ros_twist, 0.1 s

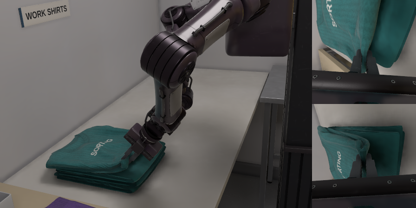R 412 39 103, 65 -6 -76, -75 7 -66, 8. L 430 223 105, 65 -6 -76, -75 7 -66, 9. Base. Camera 27 1153 687, 28 -89 -37, -96 -28 -6

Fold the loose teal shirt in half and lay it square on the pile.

right_twist: {linear: {x: -0.048, y: 0.004, z: -0.024}, angular: {x: 0.00, y: 0.00, z: 0.00}}
right_gripper: {position: 0.004}
left_twist: {linear: {x: -0.042, y: 0.000, z: -0.026}, angular: {x: -0.02, y: -0.05, z: -0.06}}
left_gripper: {position: 0.005}
cmd_vel: {linear: {x: 0.000, y: 0.000}, angular: {z: 0.00}}
